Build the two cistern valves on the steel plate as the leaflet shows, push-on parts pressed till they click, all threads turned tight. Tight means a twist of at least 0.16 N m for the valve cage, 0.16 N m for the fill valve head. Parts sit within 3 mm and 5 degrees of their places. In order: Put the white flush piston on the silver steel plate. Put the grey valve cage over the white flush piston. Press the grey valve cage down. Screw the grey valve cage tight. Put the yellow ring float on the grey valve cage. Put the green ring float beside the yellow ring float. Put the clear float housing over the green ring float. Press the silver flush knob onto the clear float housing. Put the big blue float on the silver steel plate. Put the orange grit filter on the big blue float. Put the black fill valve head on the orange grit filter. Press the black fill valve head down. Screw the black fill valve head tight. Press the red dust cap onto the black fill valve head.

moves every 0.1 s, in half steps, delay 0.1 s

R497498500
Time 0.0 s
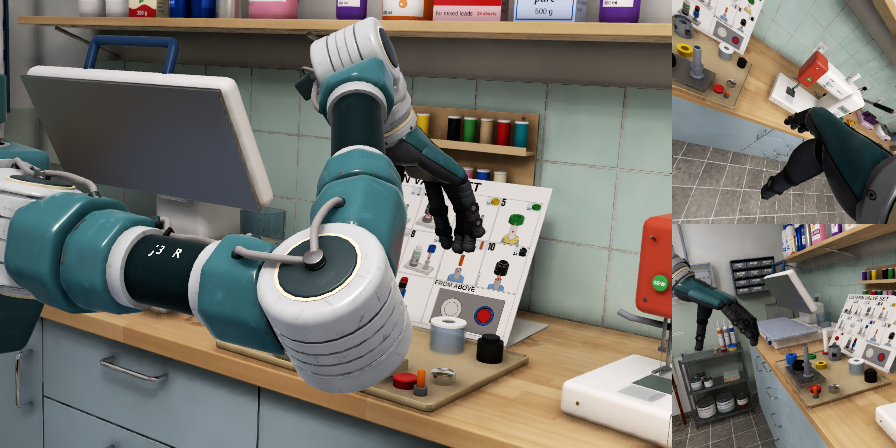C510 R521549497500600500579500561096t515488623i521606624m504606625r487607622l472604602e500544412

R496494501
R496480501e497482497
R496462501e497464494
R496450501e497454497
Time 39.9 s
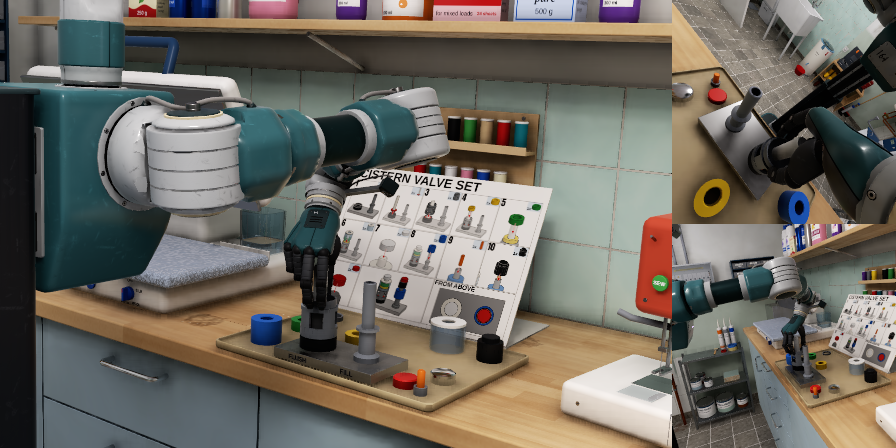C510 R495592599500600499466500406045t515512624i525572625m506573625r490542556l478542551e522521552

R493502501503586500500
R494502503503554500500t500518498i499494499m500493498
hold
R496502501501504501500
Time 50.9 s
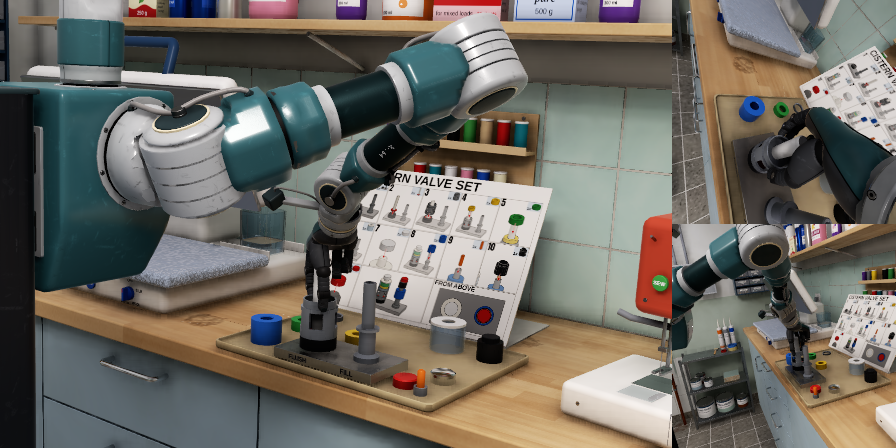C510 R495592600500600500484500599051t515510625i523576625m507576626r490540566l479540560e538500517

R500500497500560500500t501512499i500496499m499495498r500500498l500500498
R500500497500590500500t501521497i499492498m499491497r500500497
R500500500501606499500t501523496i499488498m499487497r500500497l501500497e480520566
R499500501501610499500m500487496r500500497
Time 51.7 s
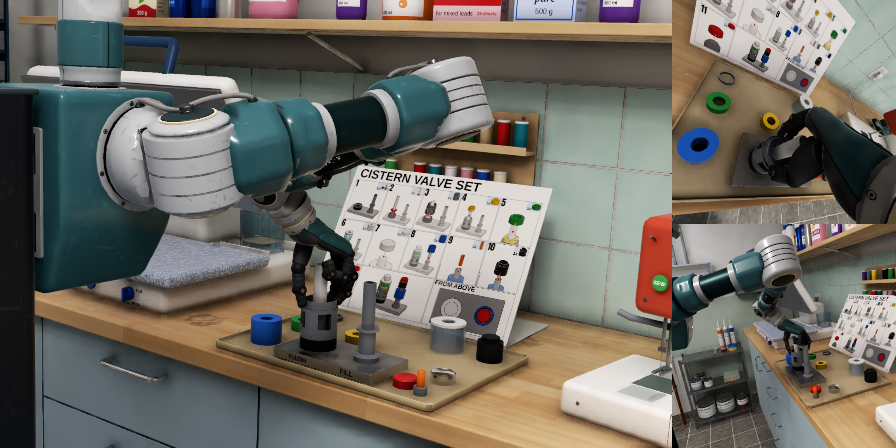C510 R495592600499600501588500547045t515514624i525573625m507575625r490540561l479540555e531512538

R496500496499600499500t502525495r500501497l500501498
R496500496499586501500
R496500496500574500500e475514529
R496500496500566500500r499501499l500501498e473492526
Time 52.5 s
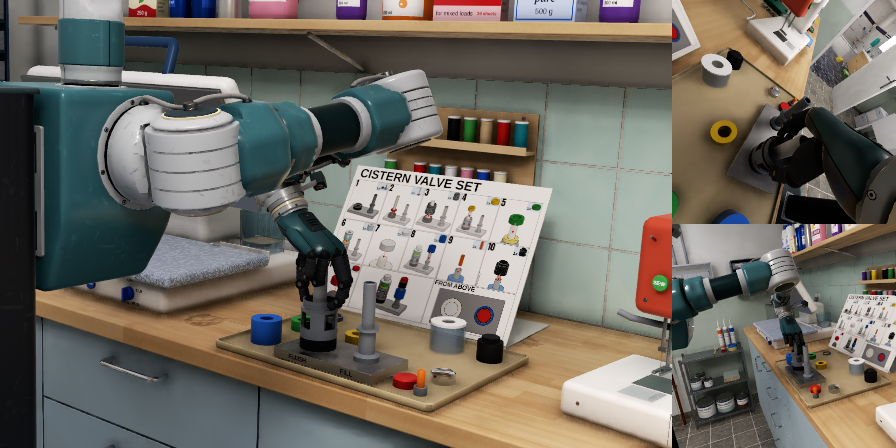C510 R496592600501600500574500433045t513514624i525573625m507575625r490542557l478542551e518515554

R496498498500496500500
Rt506525495
hold
hold
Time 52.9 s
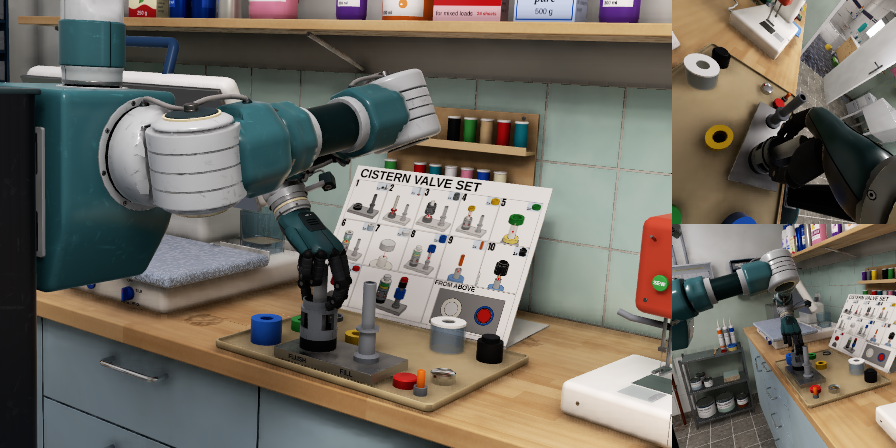C510 R496592599501600500570500428045t515514624i525573625m507575625r490543556l478542551e518515554

hold
R497498500500504500500
R497498500500508500500
hold
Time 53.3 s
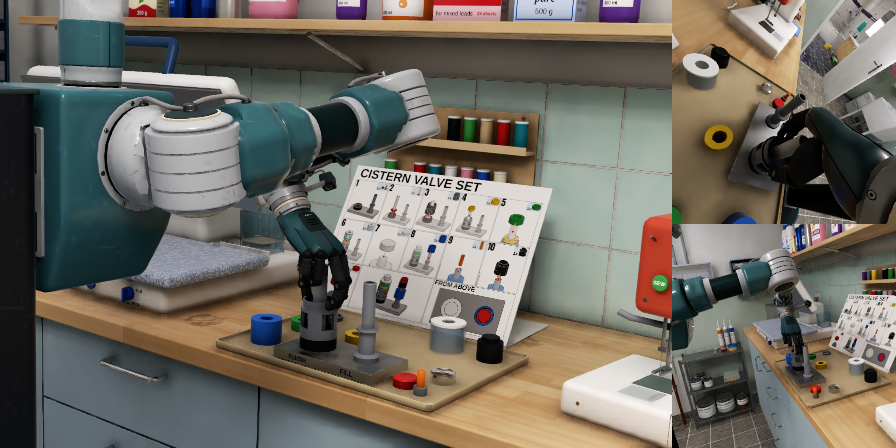C510 R496592599501600500568499427045t514514624i525573625m507575625r490543556l478542551e518515554

hold
Rt504519497i498490498m499489497
R496496498t501507499i499497499m500496499
R496494498t500499500i500501500m500501500
R496490498t500499500i500501500m500501500
R497472500503494500500t500499500i500502500m500502500e497468494
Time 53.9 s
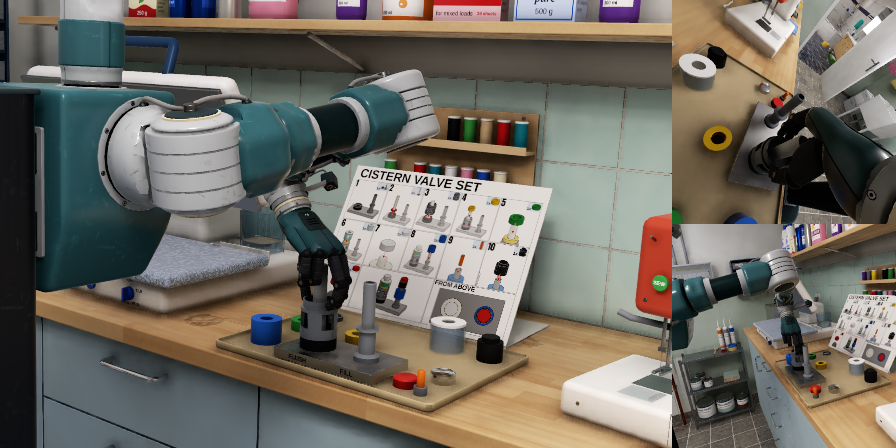C510 R496592599501600499567499426048t514512624i525575625m507576626r490543556l478542551e518516554

R501454504501486501500t500498500i500502500m500502500e492448494
R515458522500474500500t500495500i500507500m500507500r500499502l500499501e492456494
R533478543500462500500t501494500i499510500m500509500r500498504l500498504
R548512562500450500500t501497500r500497505l500499503
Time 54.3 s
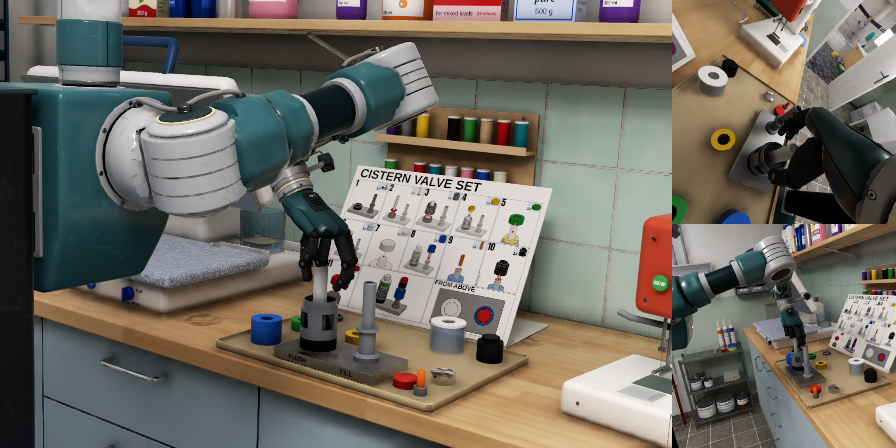C510 R498584602500600500577500436057t514509624i525580625m507581626r490542557l478541551e517507553

R556542568499444499500r500499506l501499505e503534509
R550560561499448499500m499501500e504546510
R537566545501456499500r500500504l500500503
R518562524501466499500l500500502
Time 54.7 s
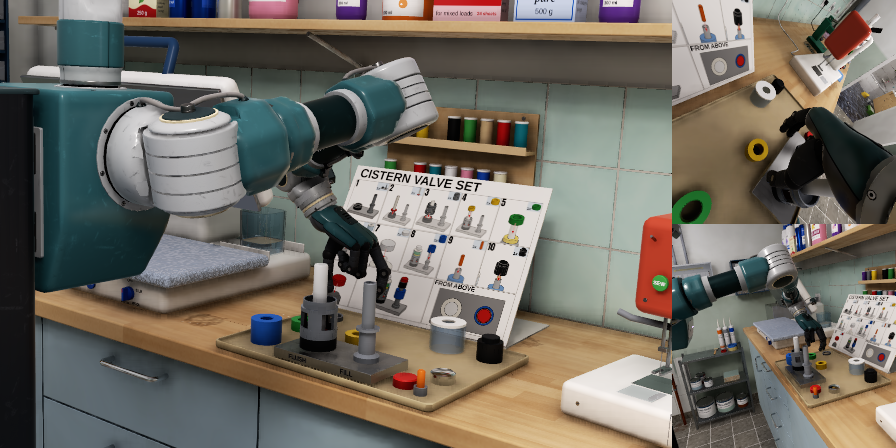C510 R510595617500600499596500472064t515507624i524586625m506586626r490541564l478540557e517514555

R504554507501478499500
R497534500501488499500r500500501
Rl501500501
hold
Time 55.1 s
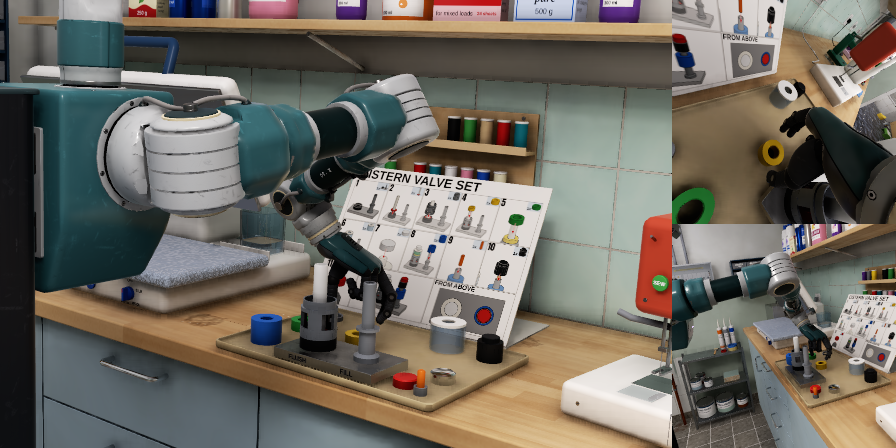C510 R511603618500600500598500483064t515507624i524586625m506586626r490540566l479539559e518518555

hold
R503514497t500502500i500499500m500499499e509522495
R507528493t501509500i500495500m500496499r500500499e514540492
R506534494t500503500i500497500m500498500r500499500
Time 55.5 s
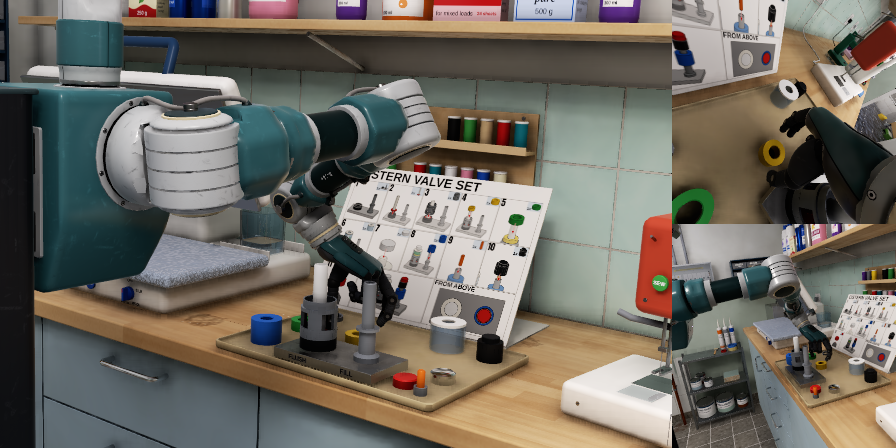C510 R511605617500600500598500482062t515508624i524585625m506585625r490540566l479540559e518519554

R501530499t500506500i500496500m500497500r500500499
R497520500t500499500i500501500m500499500r500500501
Ri500501500
hold
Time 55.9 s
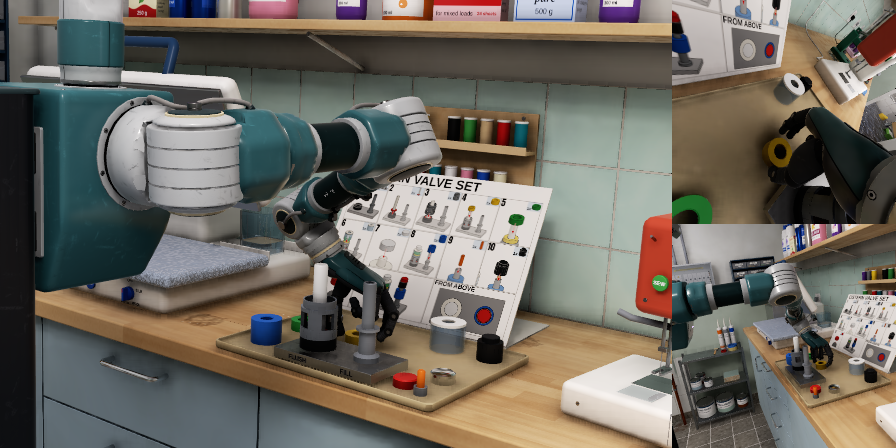C510 R512610617500600500598500482054t515513624i524582625m506582625r490540566l479540559e519525554

hold
Rt500499500
Rt500503500i500497500m500498500
Rt500505500i500495500m500495500
Rt500505500i500495500
Rt500504500i500495500m500496500
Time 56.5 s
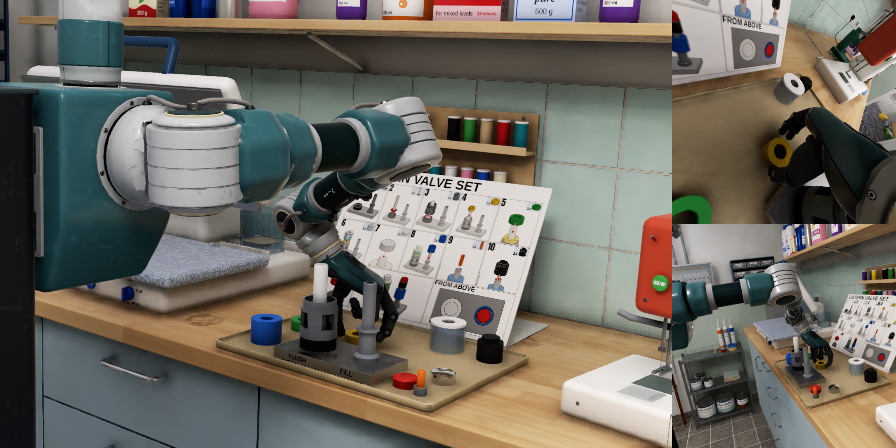C510 R512610617500600500598500482049t515515624i524579625m506579625r490540567l479540559e519525554

Rt500504500i500495500m500496500
Rt500504500i500495500m500496500
Rt500499500i500501500m500496500
Rt500501500i500499500m501500500r500500499
Rt500507499i499497500m500499500r500500498l500500499
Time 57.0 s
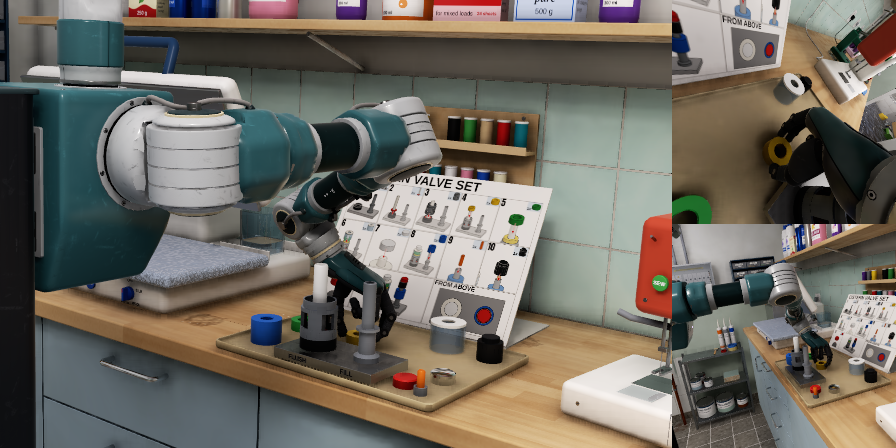C510 R512610617500600500598500482043t515517624i524575625m506575625r490540567l479540559e519525554

Rt501513498i499494499m500497499r500500497l500500497
R496494498t501514498i499494499m500495499r500500497
R496474498500494500500i500493499m500493498r500500497l501500497
R497448500501488499500i500492499r500500497
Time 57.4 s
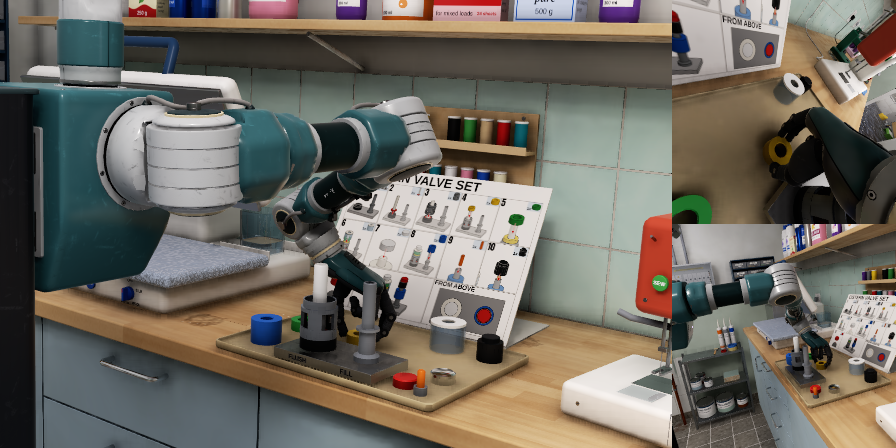C510 R512610617500600500598500482041t515519624i523574625m506575625r490540564l479540557e519525554

R497420500501478499500r500500497l500500498
R496402498500468500500t501513498i499493499r500500497l500500498
R493390496500460500500
R486386488500454500500r500501497l500501498
